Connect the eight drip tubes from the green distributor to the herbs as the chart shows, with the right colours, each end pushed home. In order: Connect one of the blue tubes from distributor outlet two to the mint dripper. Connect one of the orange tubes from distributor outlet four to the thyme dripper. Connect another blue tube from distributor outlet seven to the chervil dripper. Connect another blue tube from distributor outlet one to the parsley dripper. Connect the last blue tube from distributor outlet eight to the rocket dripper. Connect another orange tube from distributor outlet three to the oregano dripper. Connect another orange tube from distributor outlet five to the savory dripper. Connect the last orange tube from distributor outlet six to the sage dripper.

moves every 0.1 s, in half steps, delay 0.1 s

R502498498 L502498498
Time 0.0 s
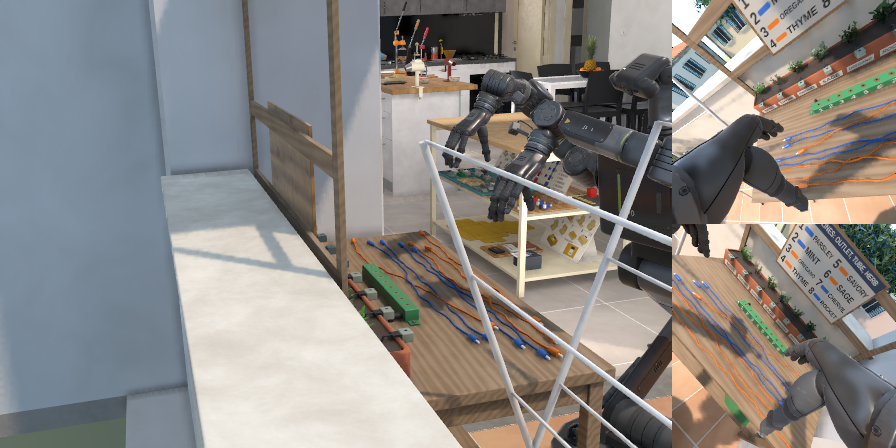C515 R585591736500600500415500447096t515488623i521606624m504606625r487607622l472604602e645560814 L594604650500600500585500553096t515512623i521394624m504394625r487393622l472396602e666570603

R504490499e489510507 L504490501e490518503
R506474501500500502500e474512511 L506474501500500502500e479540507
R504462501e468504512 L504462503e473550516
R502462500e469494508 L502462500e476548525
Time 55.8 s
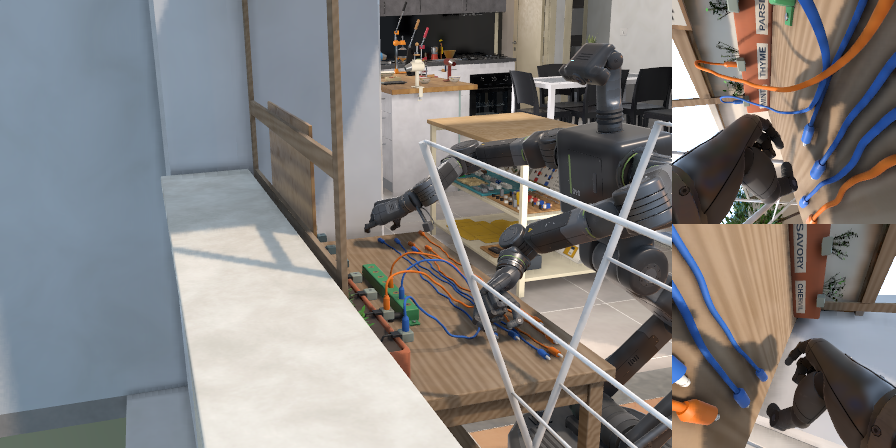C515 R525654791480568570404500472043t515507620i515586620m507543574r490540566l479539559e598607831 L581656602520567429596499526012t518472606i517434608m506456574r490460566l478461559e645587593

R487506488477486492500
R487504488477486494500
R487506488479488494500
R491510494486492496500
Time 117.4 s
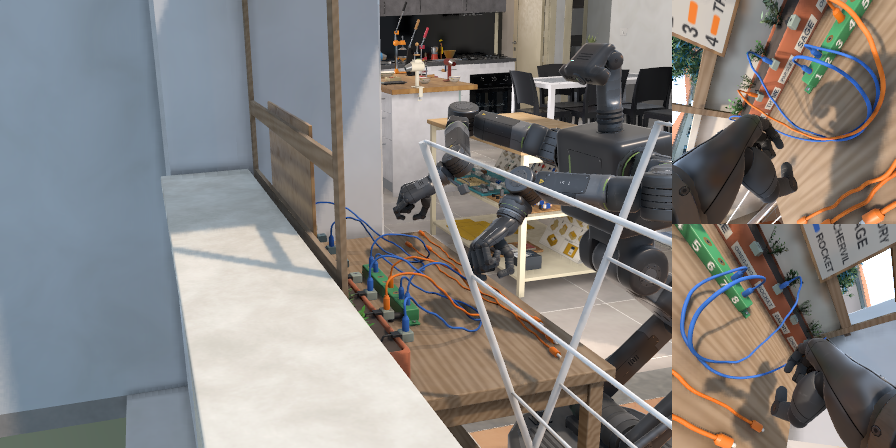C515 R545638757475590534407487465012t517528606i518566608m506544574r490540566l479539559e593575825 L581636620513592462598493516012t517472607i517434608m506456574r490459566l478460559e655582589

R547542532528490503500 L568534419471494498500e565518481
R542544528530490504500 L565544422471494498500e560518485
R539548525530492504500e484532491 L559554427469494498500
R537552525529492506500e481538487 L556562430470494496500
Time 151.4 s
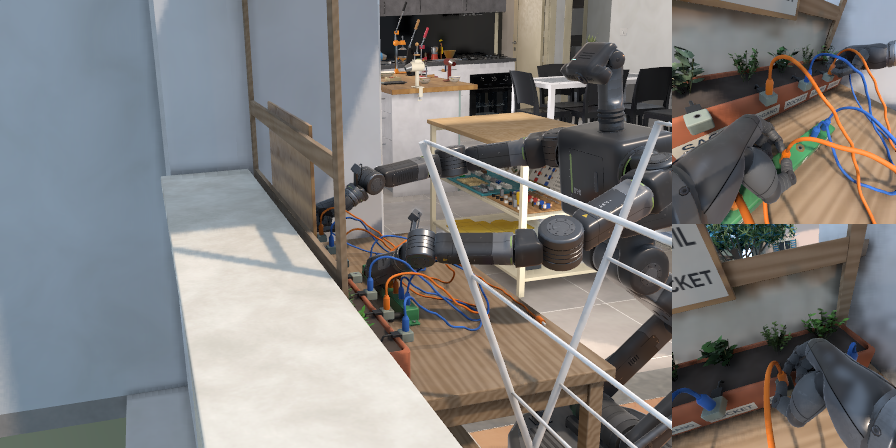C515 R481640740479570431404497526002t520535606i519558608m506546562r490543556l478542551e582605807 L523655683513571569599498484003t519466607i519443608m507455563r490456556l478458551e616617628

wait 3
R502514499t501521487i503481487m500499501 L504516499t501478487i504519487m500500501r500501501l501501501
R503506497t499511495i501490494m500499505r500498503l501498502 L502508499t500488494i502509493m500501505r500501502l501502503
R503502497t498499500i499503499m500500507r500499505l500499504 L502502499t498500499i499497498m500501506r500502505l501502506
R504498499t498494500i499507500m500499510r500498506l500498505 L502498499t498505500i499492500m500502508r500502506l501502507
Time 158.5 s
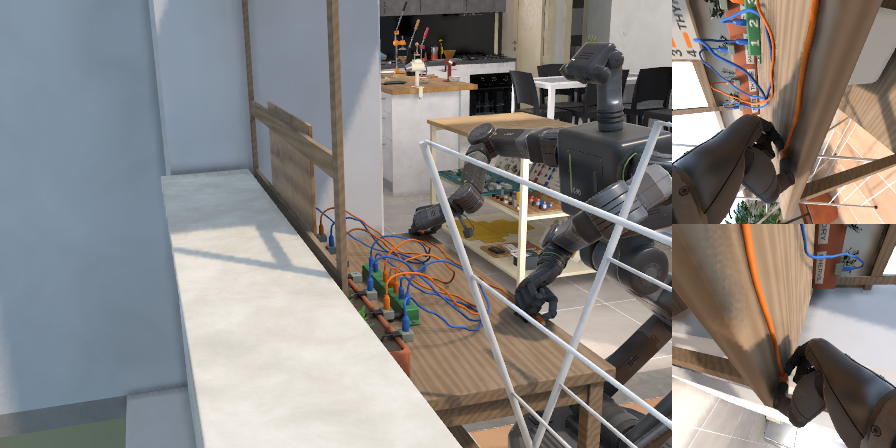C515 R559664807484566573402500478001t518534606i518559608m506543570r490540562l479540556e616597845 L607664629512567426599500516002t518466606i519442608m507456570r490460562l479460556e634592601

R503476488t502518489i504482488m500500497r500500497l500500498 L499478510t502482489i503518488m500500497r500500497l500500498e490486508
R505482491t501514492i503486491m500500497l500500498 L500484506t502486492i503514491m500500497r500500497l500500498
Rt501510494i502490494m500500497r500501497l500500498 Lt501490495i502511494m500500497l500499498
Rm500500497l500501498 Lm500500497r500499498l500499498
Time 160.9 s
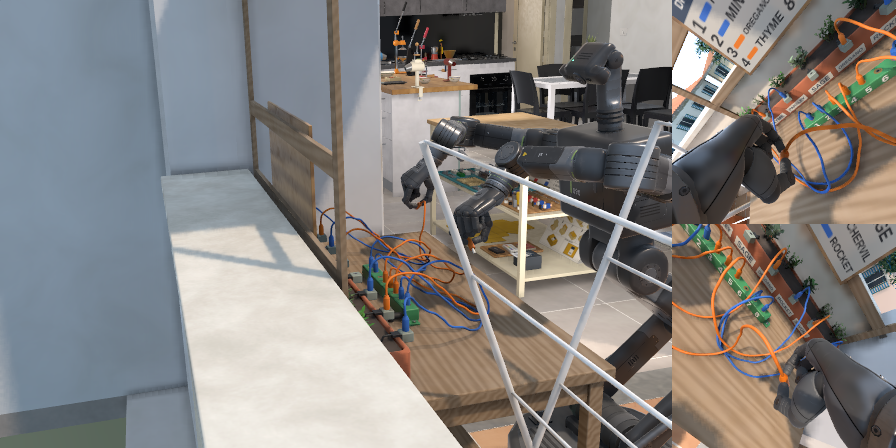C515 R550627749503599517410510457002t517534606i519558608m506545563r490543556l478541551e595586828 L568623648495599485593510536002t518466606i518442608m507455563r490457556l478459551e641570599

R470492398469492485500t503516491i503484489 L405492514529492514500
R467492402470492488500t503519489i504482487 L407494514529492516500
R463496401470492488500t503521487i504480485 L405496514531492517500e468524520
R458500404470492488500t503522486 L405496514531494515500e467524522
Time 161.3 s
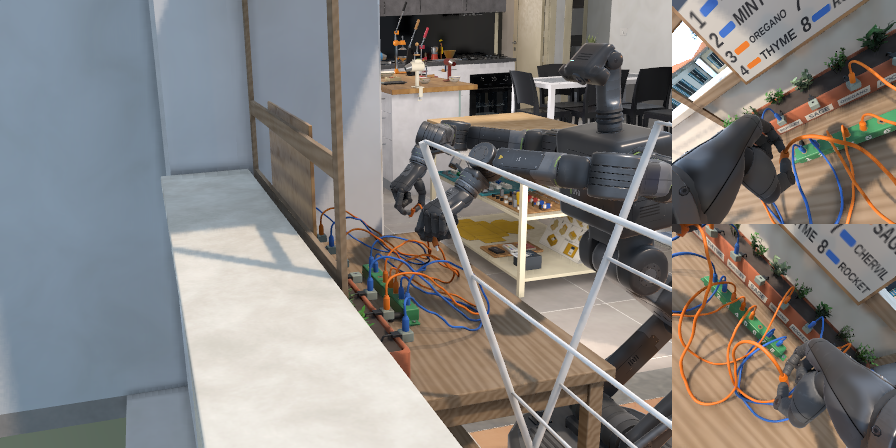C515 R543626727513599496414509450002t517534606i519558608m506545563r490543556l478541551e586587817 L548622652486599505590510543002t518466607i518442608m507455563r490457556l478459551e634575603

R449504407471494486500i504479484 L405496514531494515500e461526529
R443510412471494486500 L406500512529494514500e461532531
R438514415468492487500 L404498509529492514500e459534535
R439526421468492489500 L405502507529492514500e458532540
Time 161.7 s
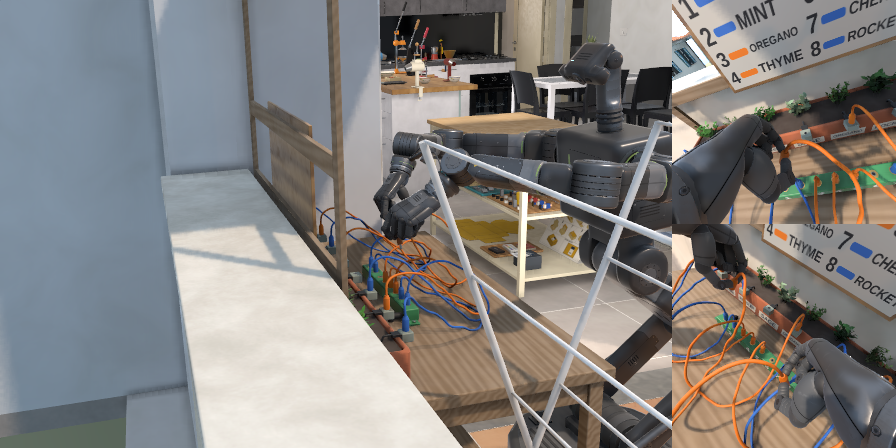C515 R533627707524594477417508444002t516534606i519558608m506545563r490543556l478541551e579591803 L527621655477594526587508548002t518466607i518442608m507455563r490457556l478459551e627579608

R442544432470492488500 L407512508531492515500e459538543
R451564443470494488500 L411526509531492517500e461546545
R469578462470494488500 L430544506529492514500
R486576484470494488500 L460552504529492514500
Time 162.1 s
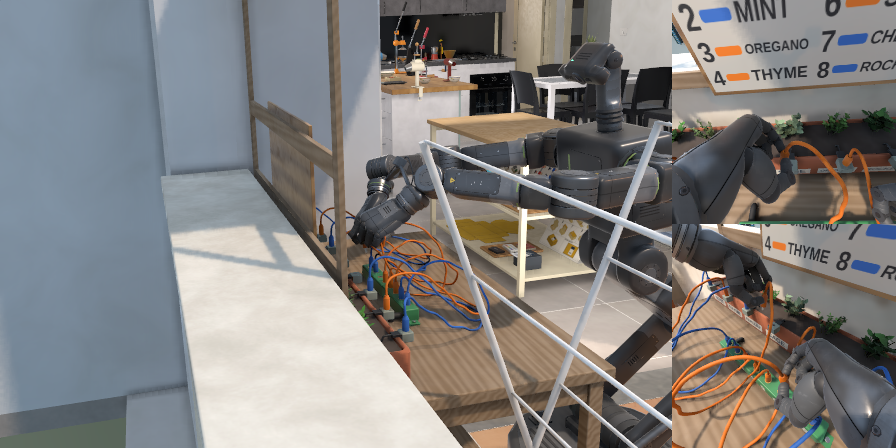C515 R522637693535585460421503438002t516535606i519558608m506545563r490543556l478541551e575601788 L508624657467583544584505554002t518466607i518442608m507455563r490457556l478459551e619586616

R496558499474494491500 L485550502525494513500
R502542501481496493500 L500542500518496509500
R504522501490498497500 L504524501509498505500t502479486i505519486
R504510501t504521488i504480486 L504510501503498503500t501484490i504515490m500499499r500499499l500499499
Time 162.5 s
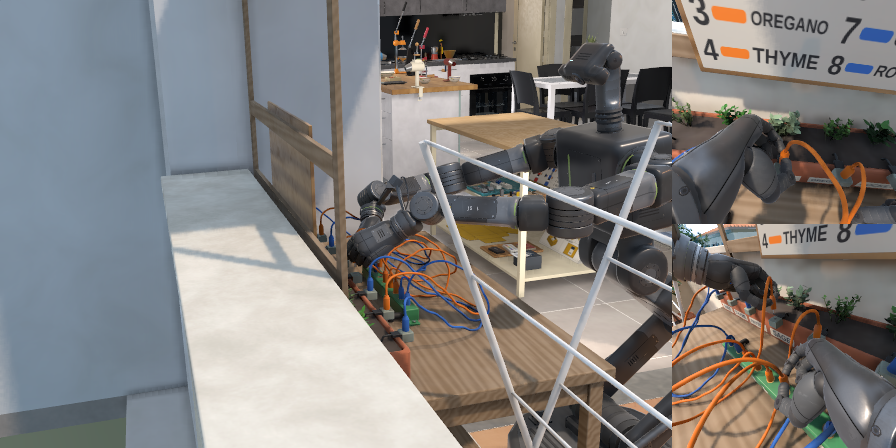C515 R521648691542575449424498435002t516535606i519558608m506545563r490543556l478541551e577614784 L503632658460573555582502558002t518466607i518442608m507455563r490457556l478459551e618596618

Rt503517490i503483489m500500499r500500499l500501499 Lt500488493i502512493m500499498
R502498501t503513493i502487492 Lt500490494i502510494m500500499
Rt502511494i502488493
Ll500500501
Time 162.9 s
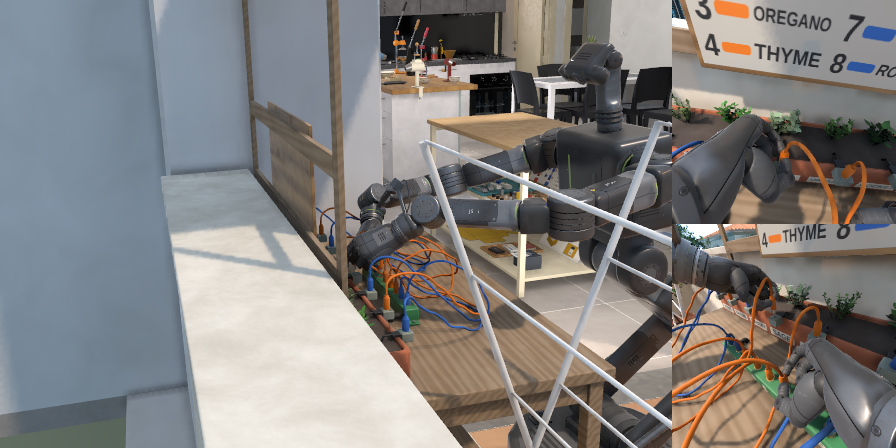C515 R521649691542575448424498435002t516535606i519558609m506545562r490543555l478542550e578616784 L504633658459572555581502558003t518466606i518442608m507454561r490456555l478458550e618598617

hold
L504496501
R504496501 L503496503
hold
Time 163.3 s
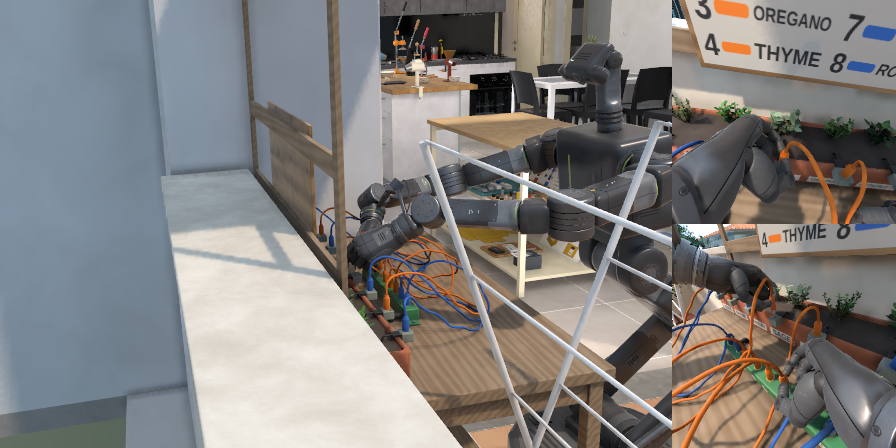C515 R521649691542575448424498435002t516534606i518558609m506545562r490543555l478542550e577616784 L504633658459572555581502558003t518466606i518442608m507455562r490456555l478458550e618598617

hold
hold
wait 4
R504502501
R504508501
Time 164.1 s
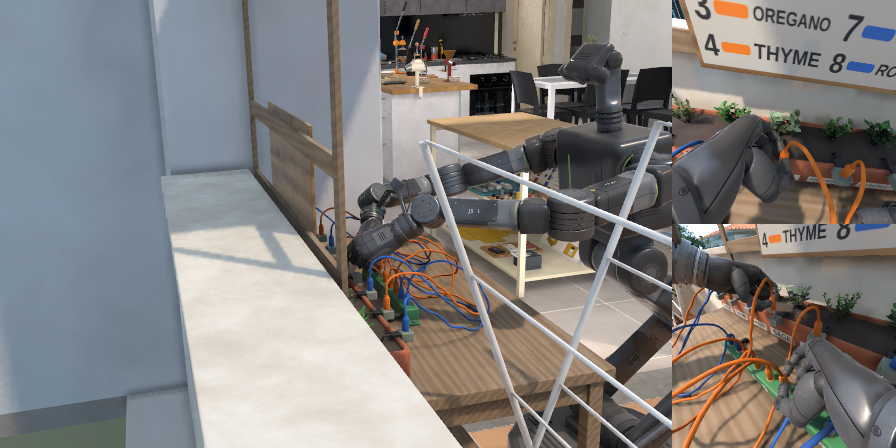C515 R521649692542575448424498435002t516534606i518558609m506545562r490543555l478542550e578616785 L504633658459572555581502558003t518466606i518442608m507455562r490456555l478458551e618598617

R504508501501496498500
R502504499501494498500
R505500491500490500500
R507498483499484502500
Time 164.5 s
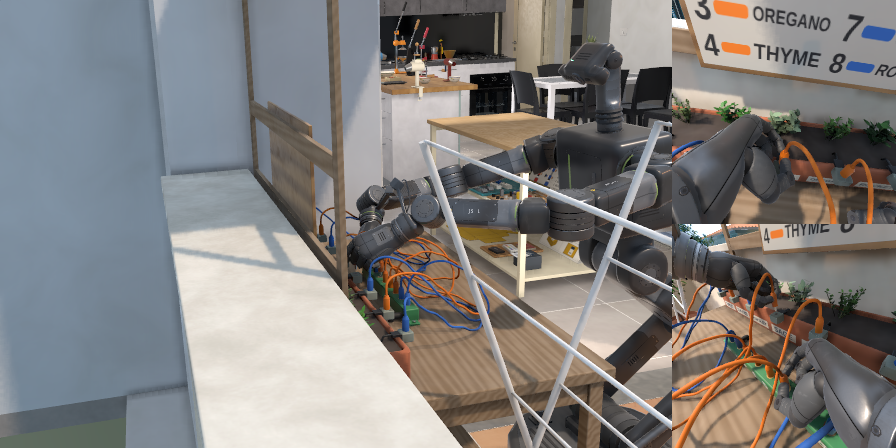C515 R521651691544574450426499433002t516534606i518558609m506545562r490543555l478542550e578616783 L504633658459572555581502558003t518466606i518442608m507455562r490456555l478458551e618598617

R508496479500482500500
R508496477500482500500
R508496479500482500500
R507496481500482500500
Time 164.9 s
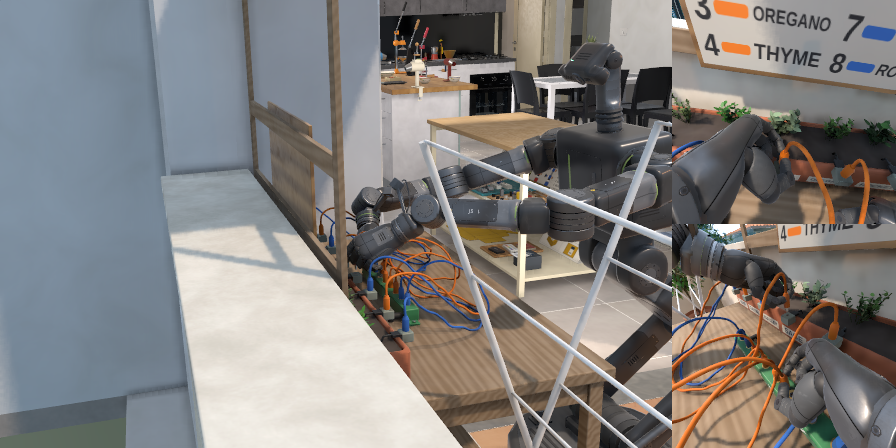C515 R523651687550574455435498424002t516534606i518558609m506545562r490543555l478542550e577616775 L504633658459572555581502558003t518466606i518442608m507455562r490456555l478458551e618598617

R506496493500488500500
R502496507
R497494518
R496492522
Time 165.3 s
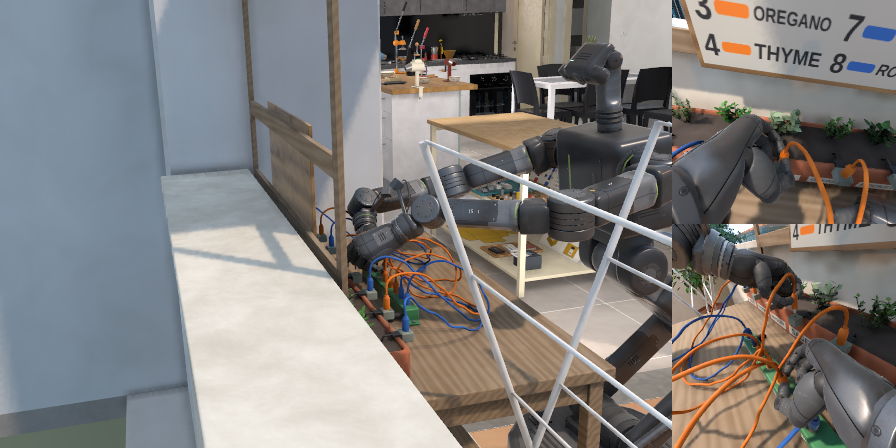C515 R523651687553574459440498420002t516534606i518558609m506545562r490543555l478542550e576614769 L504633658459572555581502558003t518466606i518442608m507455562r490456555l478458551e618598617

R499492520
R499494518
R501496511
hold
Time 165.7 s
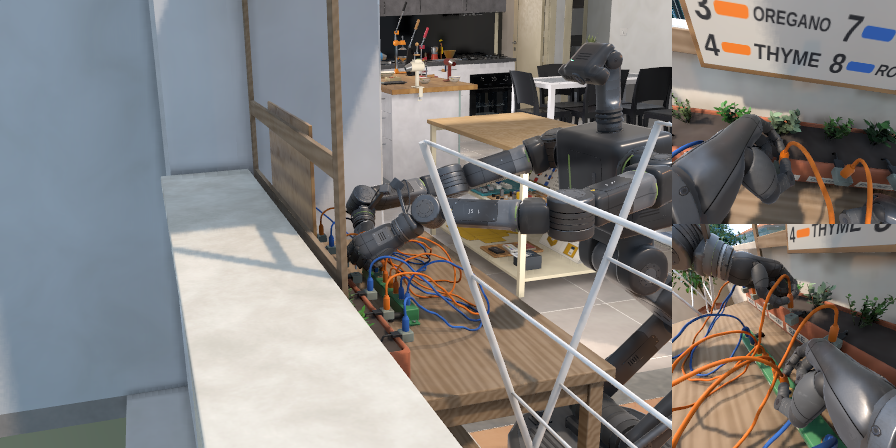C515 R522650690553574459440498420002t516534606i518558609m506545562r490543555l478542550e576614771 L504633658459572555581502558003t518466606i518442608m507455562r490456555l478458551e618598617

hold
R501498502
hold
hold
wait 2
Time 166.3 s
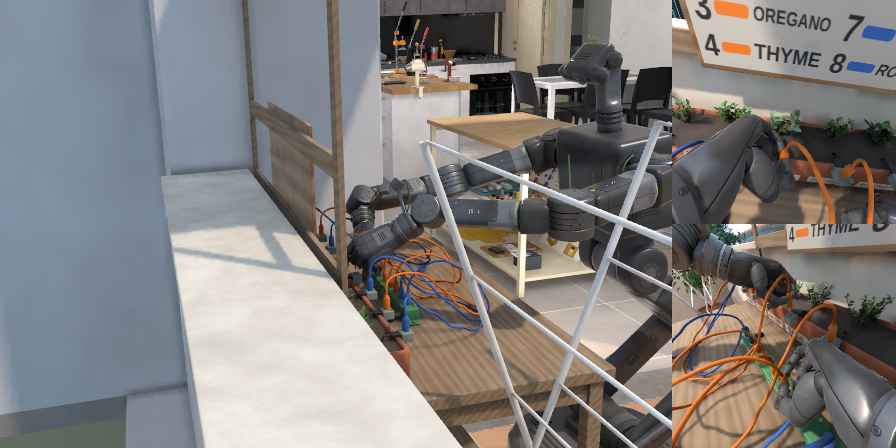C515 R522650691553574459440498420002t516534606i518558609m506545562r490543555l478542550e576614771 L504633658459572555581502558003t518466606i518442608m507455562r490456555l478458551e618598617

hold
hold
R501498502497500497500 L502500501
R501500504496500493500 L502506499
R501504502 L502508499
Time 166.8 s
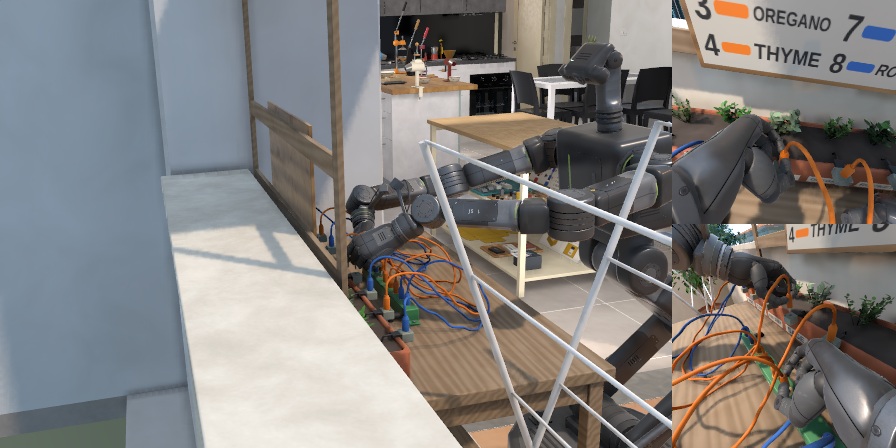C515 R522650691553574458440498420002t516534606i518558609m506545562r490543555l478542550e576614771 L504633658459572555581502558003t518466606i518442608m507455562r490456555l478458551e618598617

R502504501 L502508501
R501506502t502513494i502487493m500500501 L502508501
R501510502t503515492i503485491r500500501l500499501 L501508502
R501510502t503517490i504483489 L502508501
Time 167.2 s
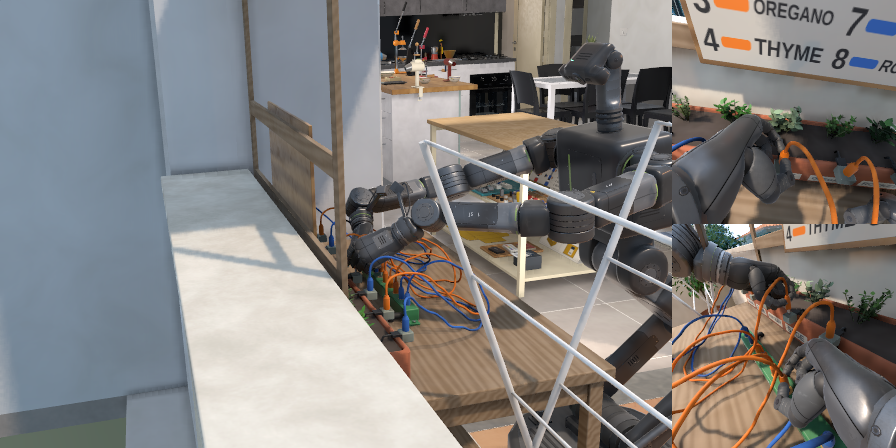C515 R522651691555572458440499420002t517534606i518558609m506545562r490543555l478542550e576614769 L504636658459572555581502558003t518466606i518442608m507455562r490456555l478458551e618599618

R499510502t503520488i504481487 L501508502
R499512502t503522487i505480486 L502512501
R501516502t502524485i505479484 L502514501t501488494i503513492m500500501r500500501
R503514503 L502514501t501485492i503515490
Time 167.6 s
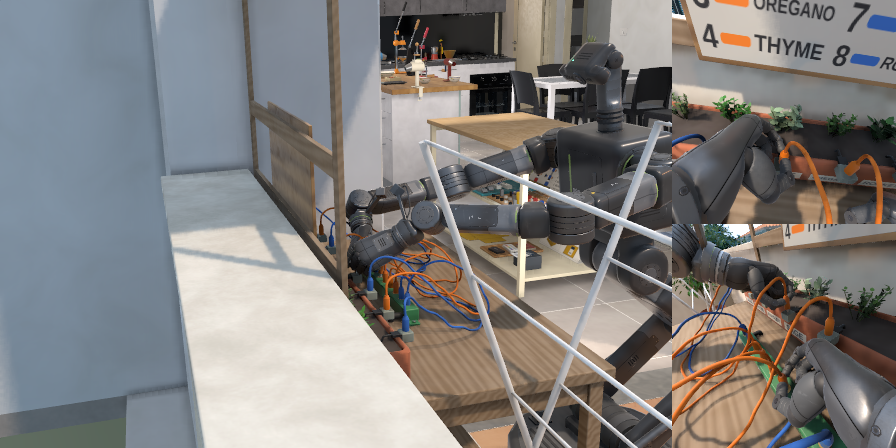C515 R521652691555572458440499420002t519534607i519557609m506545563r490543556l478541551e576614767 L504637658458572555581502558003t518466606i518442608m507455562r490456555l478458551e618600618

Lt502483491i504516489
Ri505478484 Lt502481489i504518487
Lt502479487i504520486
Lt502478486i505521485
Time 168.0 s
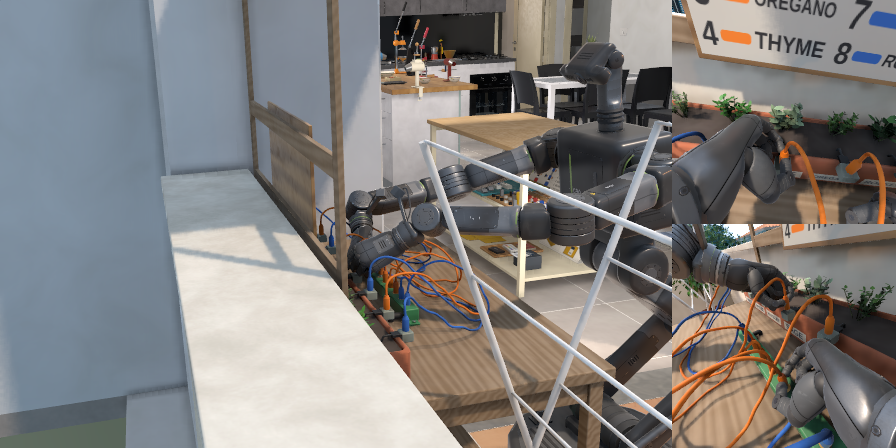C515 R521653691555572457440498420002t519534607i518557609m506545563r490543556l478541551e576614767 L504638658458572555581502558003t518466606i518442608m507455562r490456556l478458551e618601618

hold
hold
R501512502 L501510502
R501518502 L502516501
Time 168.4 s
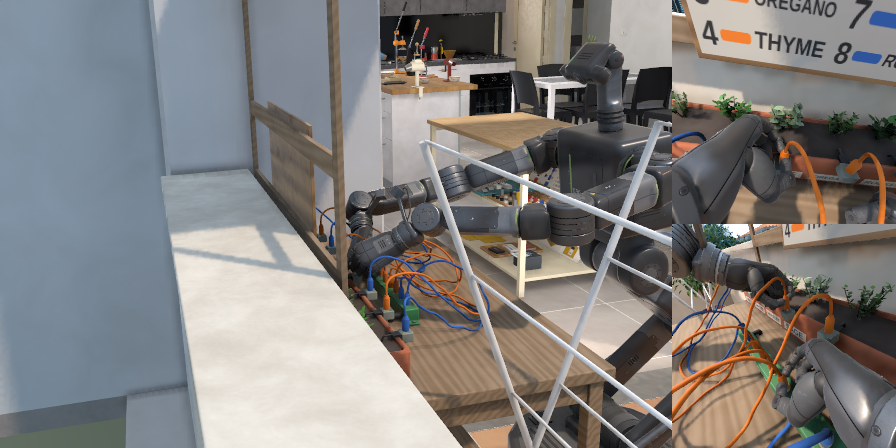C515 R521653691555572457440498420002t519534607i519557609m506545563r490543556l478541551e576614767 L504638658458572555581502558003t518466606i518442608m507455562r490456556l478458551e618601618

R501522502 L502520501
R501526502 L502526501501500498500e499504502
R501528504 L502530501
R501532504 L502532501
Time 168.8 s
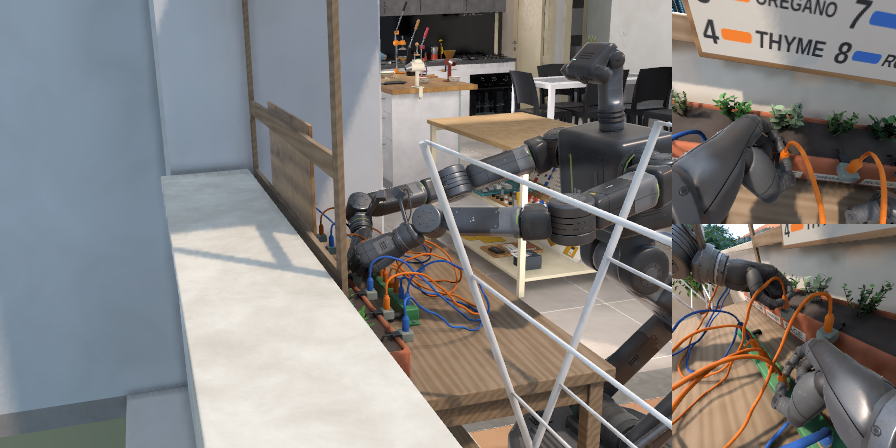C515 R521654691554572457440498420002t520534607i519557608m506545563r490543556l478541551e577614765 L504638658458571556581503558003t519466606i519442608m507455562r490456556l478458551e618601618

R503532505 L499530502
R503528503
L501522502
hold
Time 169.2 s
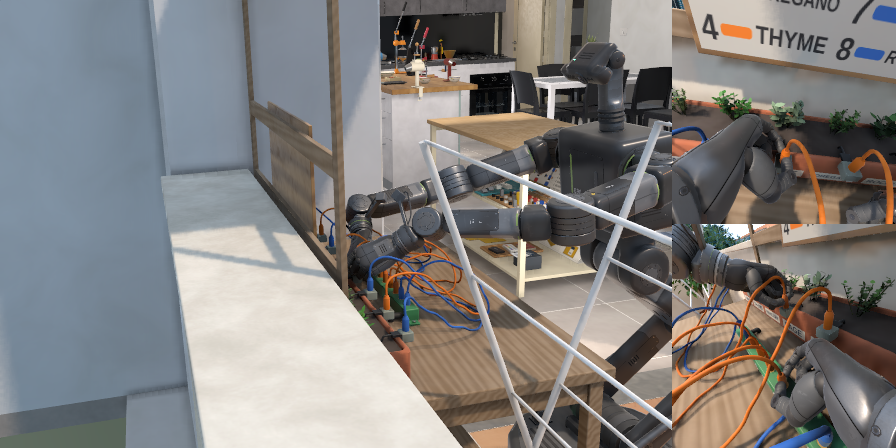C515 R521655691554572457440498420002t521534607i519557608m506545563r490543556l478541551e577614764 L504640657458571556581503558003t520466606i518442608m507455562r490456556l478458551e618601618

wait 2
R503514503t500523485i504479485 L502514501t499485492i503514492
R501506502t499516492i503487491m500499503r500499502l501500501 L502506501t500496498i501504498
R501502502t497503497i500500497m500499506r500498507l501498505 L502502501t500501500i500499500
R501498502t497495501i499508500m500499509r500498508l501497506 L504496501t500502500
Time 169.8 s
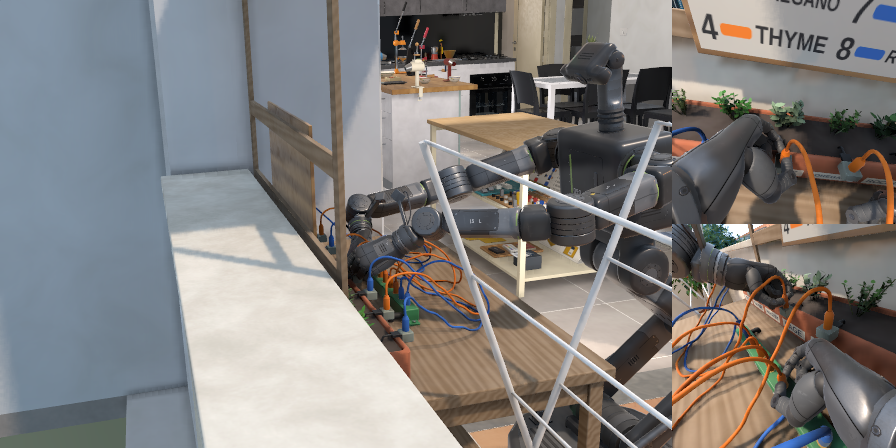C515 R520655691555572458440498420002t521534607i518557608m506545564r490543557l478541551e577614764 L504640657458572556581502558003t520466606i518442608m507455562r490456556l478458551e618601618

R499490504t497494501i499509500l500499506 L504488499t500503500i500498500
R498482506t497493502i499508501m500500505r500499503l500500504 L505478495t500503501i500497500
R497478512t497496499i500502500r500500502 L508472494t499504500i499494500m500501503r500501502l500501502
R492472521 L510466492500498500500t498503500m500501506r500502506l500501503
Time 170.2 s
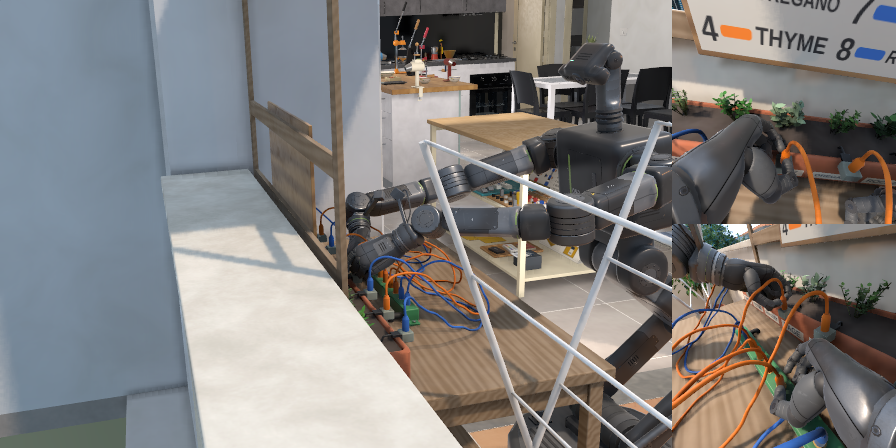C515 R519654692555572458440499420012t519527608i517566608m506544573r490540565l478539559e576613765 L504638657459572555581502558007t520469606i518440607m507455562r490456556l478458551e618600617

R488464530t498500498 L516456488m500500506r500501504l501502505
R487458534t498501499 L524444482500496500500m500500506r500503504l502503504
R491458526500506500500 L541436472499496498500t499500500m499501505r500501504l501502504e529464462
R495462517500514500500t499502500e497496557 L558434464499496498500m499501504r500501505e542462451
